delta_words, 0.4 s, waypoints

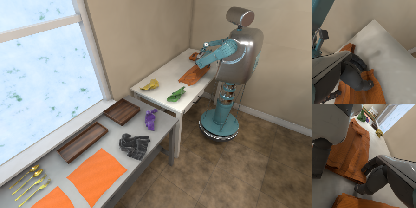R 490 939 1851, 0 100 -1, -81 0 -59, 44, tips 15 17 124, 22 76 125, 4 76 125. L 590 939 1767, 0 100 0, -34 0 -94, 45, tips 15 -17 124, 21 -76 125, 4 -77 125. Base. Camera 1759, -3 65 76, 100 4 0

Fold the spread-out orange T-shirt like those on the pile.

R down 8 tipaway 0 open 1t500501500i499501500m500501500 L down 7t500500500i500501500m500501500
